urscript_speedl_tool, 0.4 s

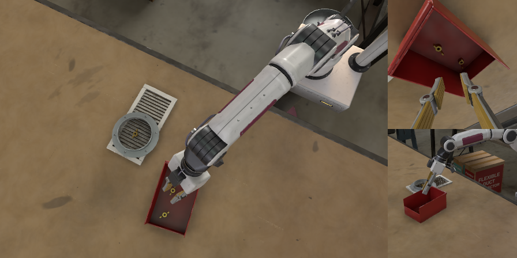R -56 856 28, -34 87 -35, 56 -11 -82, 32. Camera 985, 1 97 26, 100 -1 0

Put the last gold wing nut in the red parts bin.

speedl(in_tool([0.007, -0.217, -0.041, -0.04, 0.03, -0.26]), a=5)
rq_move(187)
